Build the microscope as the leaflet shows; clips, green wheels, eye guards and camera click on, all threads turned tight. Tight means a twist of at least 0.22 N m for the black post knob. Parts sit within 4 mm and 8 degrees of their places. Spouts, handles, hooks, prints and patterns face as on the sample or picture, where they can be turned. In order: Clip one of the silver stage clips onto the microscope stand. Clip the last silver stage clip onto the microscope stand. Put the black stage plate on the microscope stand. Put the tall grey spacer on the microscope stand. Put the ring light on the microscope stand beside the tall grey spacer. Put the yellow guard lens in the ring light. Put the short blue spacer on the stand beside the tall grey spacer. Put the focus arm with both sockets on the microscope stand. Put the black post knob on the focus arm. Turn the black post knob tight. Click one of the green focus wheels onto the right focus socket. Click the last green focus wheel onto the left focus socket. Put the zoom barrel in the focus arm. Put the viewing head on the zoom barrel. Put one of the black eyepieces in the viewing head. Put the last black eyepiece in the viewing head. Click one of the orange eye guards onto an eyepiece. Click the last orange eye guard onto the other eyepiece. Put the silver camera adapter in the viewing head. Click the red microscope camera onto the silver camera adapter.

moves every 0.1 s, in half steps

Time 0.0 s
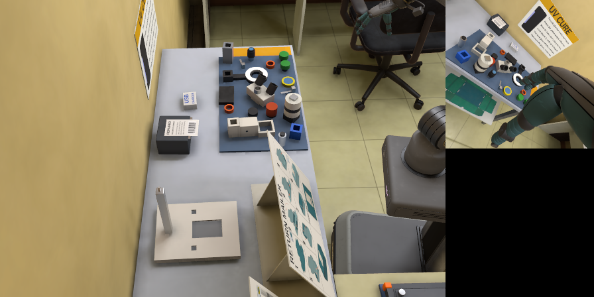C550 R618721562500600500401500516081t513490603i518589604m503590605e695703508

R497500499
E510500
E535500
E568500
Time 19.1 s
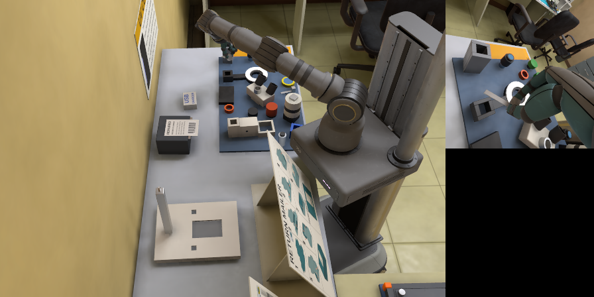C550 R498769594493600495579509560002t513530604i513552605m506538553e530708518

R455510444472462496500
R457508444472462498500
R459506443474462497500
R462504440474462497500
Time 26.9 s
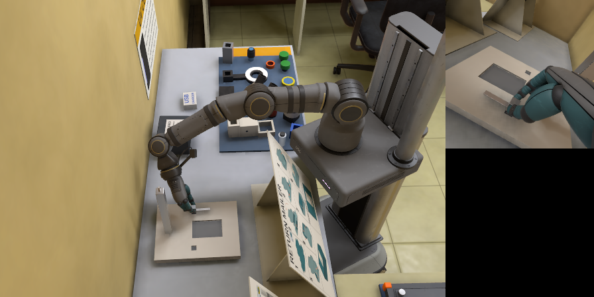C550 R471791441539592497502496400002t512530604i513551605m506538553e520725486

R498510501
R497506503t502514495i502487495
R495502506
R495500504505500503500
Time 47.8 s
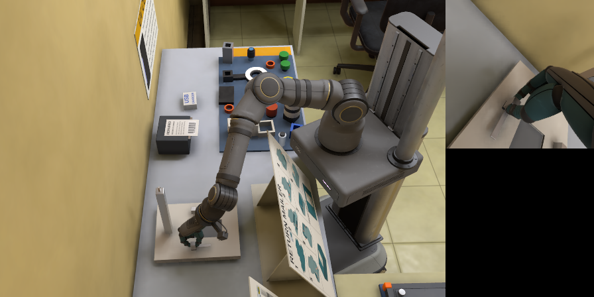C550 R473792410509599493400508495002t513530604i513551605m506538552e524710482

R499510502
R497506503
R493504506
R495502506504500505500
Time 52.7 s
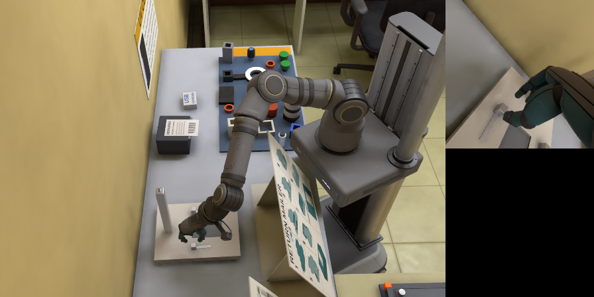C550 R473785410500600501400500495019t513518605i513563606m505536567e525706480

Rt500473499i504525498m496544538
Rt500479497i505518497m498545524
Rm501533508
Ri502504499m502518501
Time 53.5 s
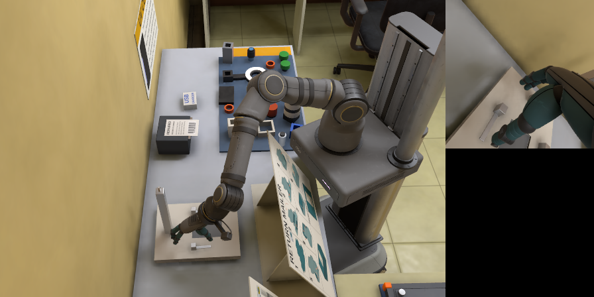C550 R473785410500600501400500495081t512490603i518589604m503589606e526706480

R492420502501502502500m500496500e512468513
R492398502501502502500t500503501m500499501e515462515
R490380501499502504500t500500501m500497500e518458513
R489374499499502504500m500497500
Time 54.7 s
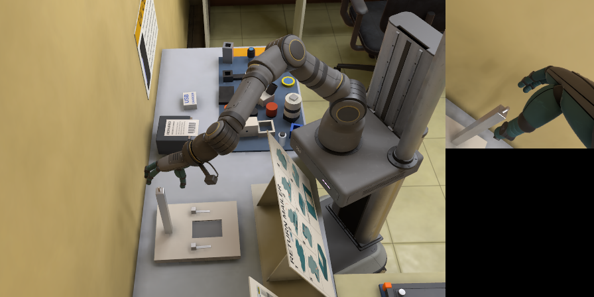C550 R458731423473596500404473503073t513496604i518582605m503582605e538685492

R462486621498502544500
R472496627498500542500e558462564
R481506628498494538500e556470563
R487514629501492533500e550482565
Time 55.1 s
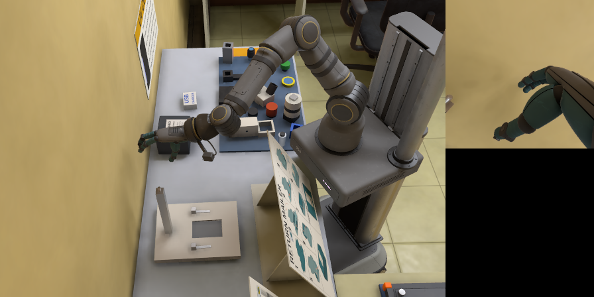C550 R451729446448586498414449503074t513496604i518582605m504582605e548678503

R492522629503488526500e542492567
R493528627506486521500e534508575
R495534626506486515500e528520583
R496542624507486509500e525532586
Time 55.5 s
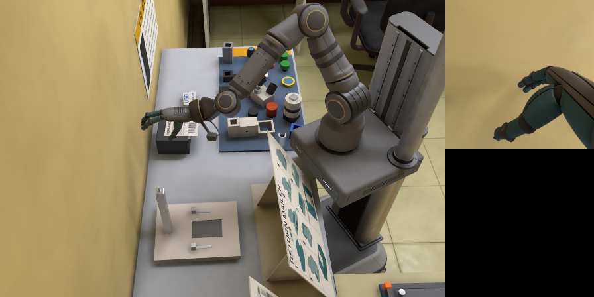C550 R449733469437578496423437495074t513496604i518582605m504582605e555678517

R499548621509488502500e527540586
R501552618510488497500e527544580
R500556616510490491500e526544569
R500560615509492487500
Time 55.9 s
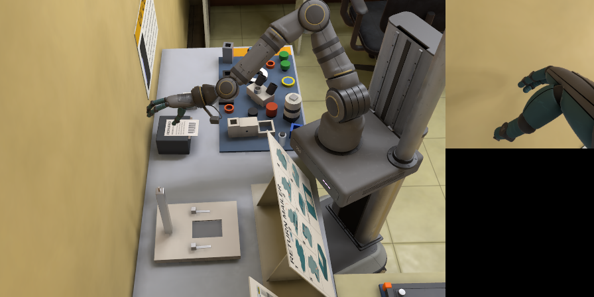C550 R450741488437578495423437487074t513496604i518582605m504582605e560685531

R501562612510496485500
R503564612510498483500
R509562610509500481500
R513564609508502477500
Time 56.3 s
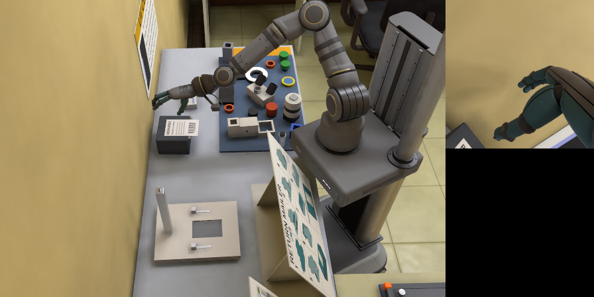C550 R451754511447584499417447481074t513496604i518582605m504582605e563692539

R521562608509504474500
R530562604509506474500
R542558602509508474500
R552554600508510477500
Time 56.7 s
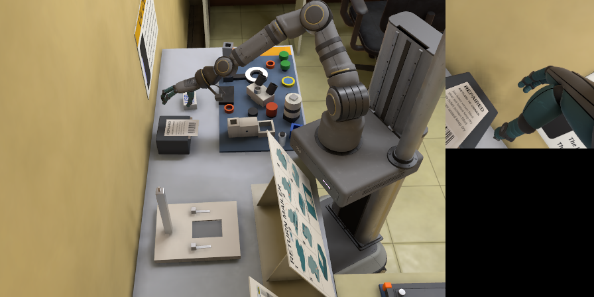C550 R456766530460592505410462481074t513496604i518582605m504582605e565693541

R563550596508510477500
R570548592508512477500
R575546589507512475500
R579544586507514475500
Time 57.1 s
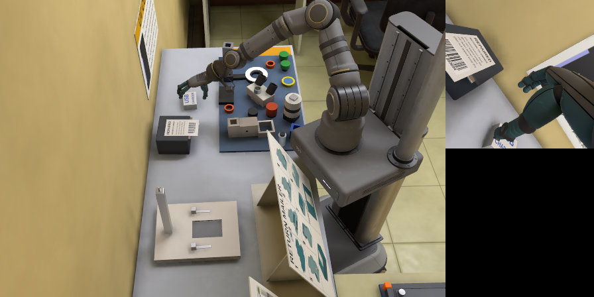C550 R469775547474596512404476486074t513496604i518582605m503582605e570692541

R583542584507514475500
R586540581508516477500
R585536578508516479500
R583532570507516479500
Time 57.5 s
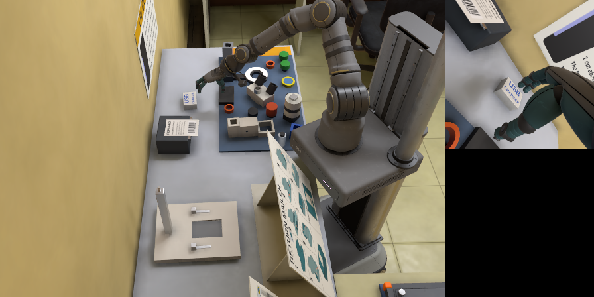C550 R484782563489598518401490494074t513496604i518582605m503582605e573689540

R571528559505514482500
R556528544504512486500
R533528528
R514528513
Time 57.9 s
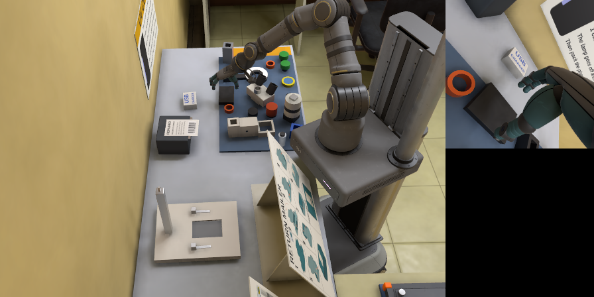C550 R496788572499598521400499501074t513496604i518582605m503582605e575688540

R503518503501500498500
hold
hold
hold
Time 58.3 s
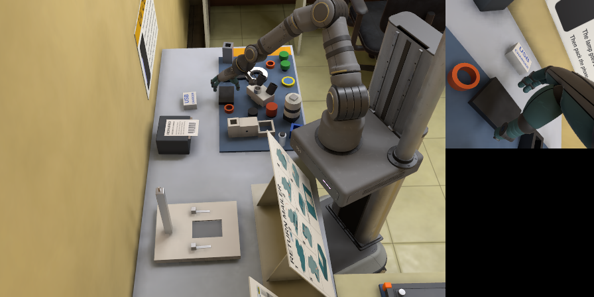C550 R496790572500598521400500501074t513496604i518582605m503582605e574689541

R498500499
R498504499
R498518499
R498534501
R499540502
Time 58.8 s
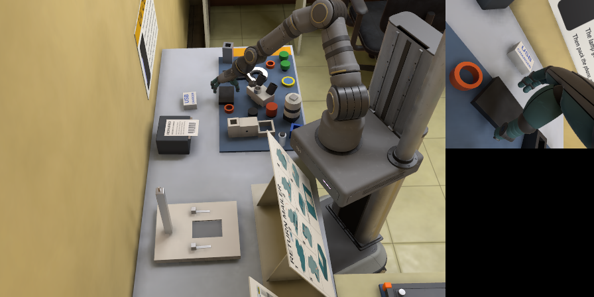C550 R496793572500598521400500501074t513496604i518582605m503582605e573691542

R499536502
R498522501
hold
hold
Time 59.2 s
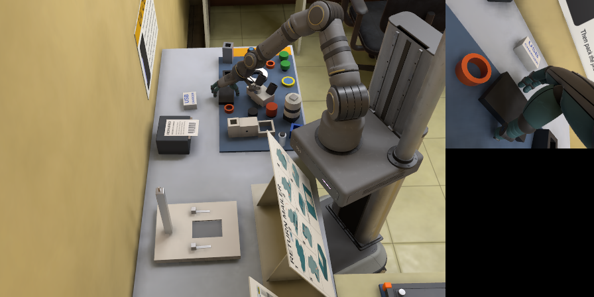C550 R496798573500598521400500501074t513496604i518582605m503582605e572694544

R499500498t500504500i500496500m500497500
Rt500507500i500494500m500495500
Ri500494500
Rt500506500i500494500m500495500
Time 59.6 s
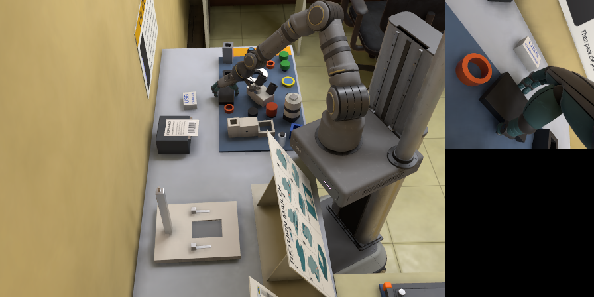C550 R496798573500598521400500501062t513502604i518576605m504578605e572694544

Rt500506500i500494500m500495500
Rt500506500i500494500m500495500
Rt500501500i500498500m500495500
Ri500499500m500495500
Rt500505500i500496500m500499499
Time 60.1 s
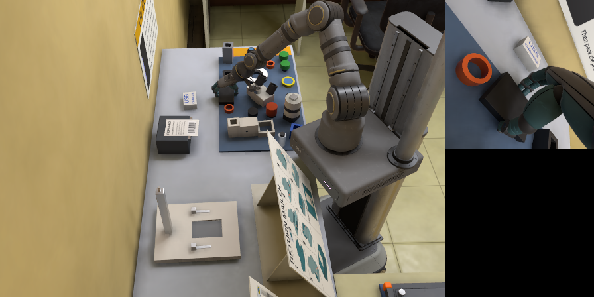C550 R496798573500598521400500501056t513505604i518573605m504573605e572694544

Rt500515500i500491500m500498500
Rt501524498i500486499m500495499
Rt501525497i500485499m500493499
Ri499484499m500492499
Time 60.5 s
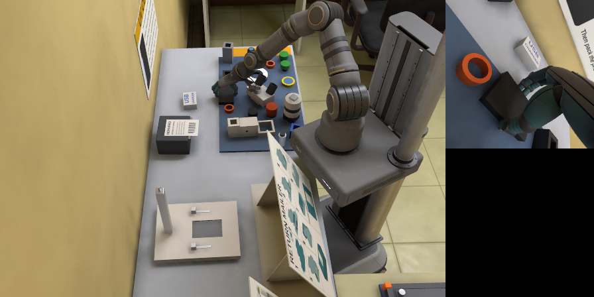C550 R496798573500598521400500501053t512507604i518572605m504573605e572694544

hold
Rt502523497
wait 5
R499500498
hold
hold
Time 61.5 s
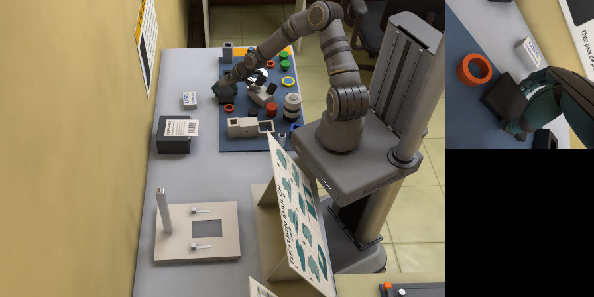C550 R496798573500598521400500501053t513507605i517572605m503573605e572694544

R498484499
R496466495
R487450477500494500500
R478444452498484501500
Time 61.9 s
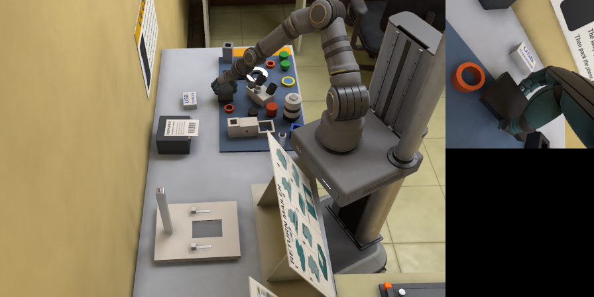C550 R495792570500598521400500499053t513507605i517572605m503572605e572691542

R465444423498474501500
R459446401500466500500
R455450388500462500500
R457452381500460500500
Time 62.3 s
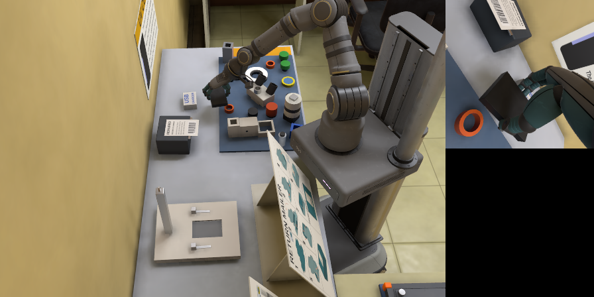C550 R489783556496598520402500482053t513507605i517572605m503572605e573685537

R459454381500460500500
R461456380500460500500
R465464377500460500500
R468470374500460500500
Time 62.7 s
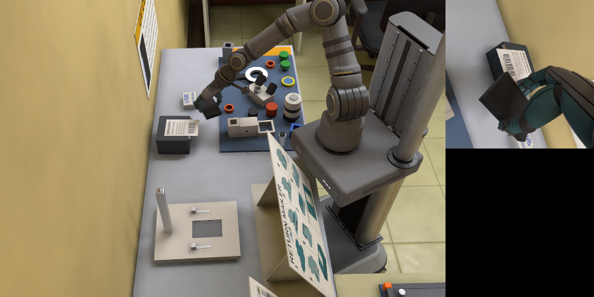C550 R481775531491598519411500455053t513507605i517572605m503572605e571682533

R471478371500460500500
R475484370500460500500e467494478
R479492369500460500500e461498480
R481498368498460501500e457504481
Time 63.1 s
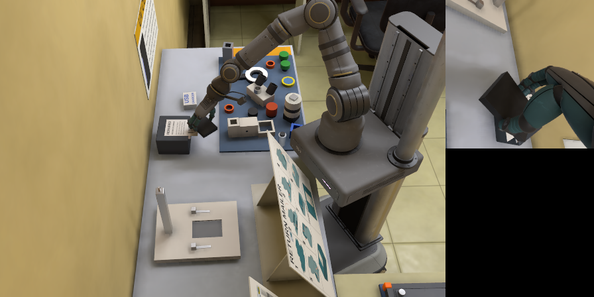C550 R477773508486598517424500435053t513507605i517572605m503572605e565680529

R485502367498458501500e456510484
R489506368500458500500e451514481
R493510369500458500500
R497514368500460500500
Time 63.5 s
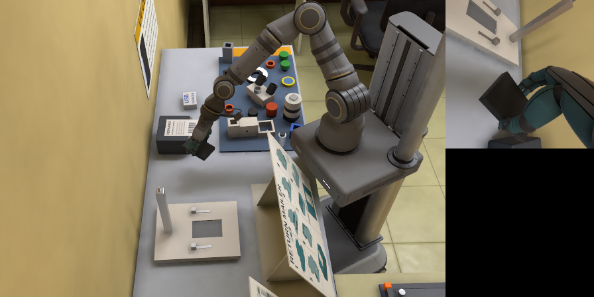C550 R475774484482598512444500417053t513507605i517572605m503572605e556682525

R502518368498460501500
R505520367500460500500
R508520371500460500500
R512522369500460500500
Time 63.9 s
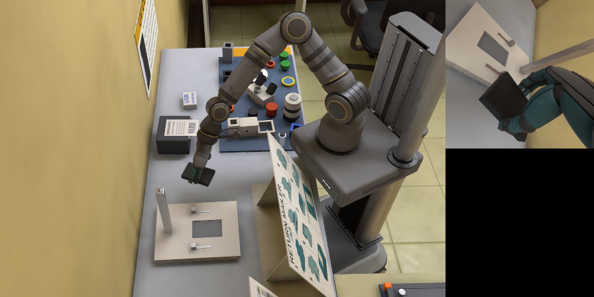C550 R476778460480598508466501406053t513507605i517572605m503572605e546686519

R515522371500460500500
R517522372500460500500
R521524377500460500500
R524528387498462501500
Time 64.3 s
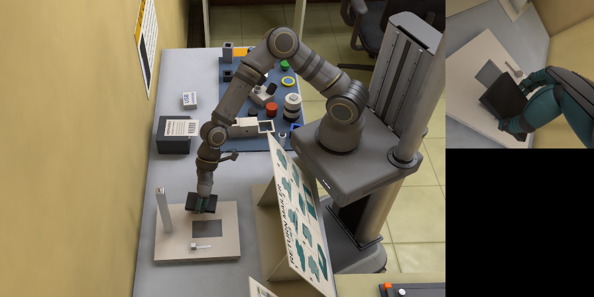C550 R479782437479598503491501400053t513507605i517572605m503572605e536692510

R521538408498470501500
R516544433498478501500
R510542462500488500500
R503534482500494500500
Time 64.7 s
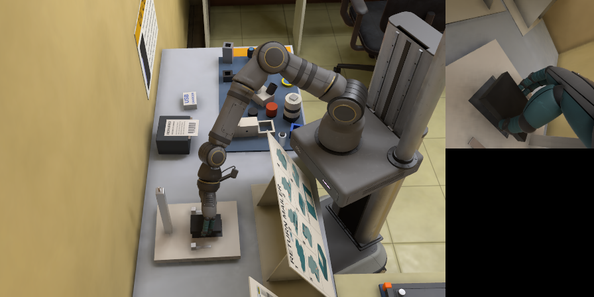C550 R482790426479598500504501400053t513507605i517572605m503572605e529700504

R501520496
hold
R501500502
hold
hold
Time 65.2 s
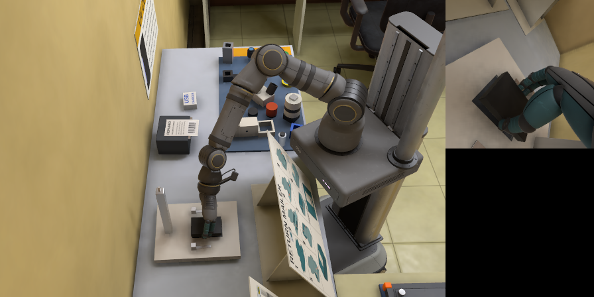C550 R482792425479598500504500400053t513507605i517572605m503572605e528702503

hold
hold
Rt500523496i500484498
R501498502
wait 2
